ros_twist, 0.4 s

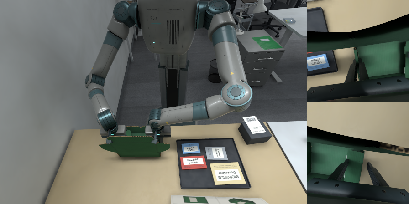R 596 -179 60, 0 1 -100, 25 -97 -1, 74. L 536 44 47, 1 0 -100, 25 -97 1, 9. Base. Camera 924 197 883, -62 -25 -74, -28 96 -9

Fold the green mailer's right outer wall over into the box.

right_twist: {linear: {x: 0.001, y: 0.000, z: -0.015}, angular: {x: 0.01, y: 0.00, z: -0.01}}
right_gripper: {position: 0.010}
left_twist: {linear: {x: 0.000, y: 0.000, z: 0.000}, angular: {x: 0.00, y: 0.00, z: 0.00}}
left_gripper: {position: 0.000}
cmd_vel: {linear: {x: 0.000, y: 0.000}, angular: {z: 0.000}}
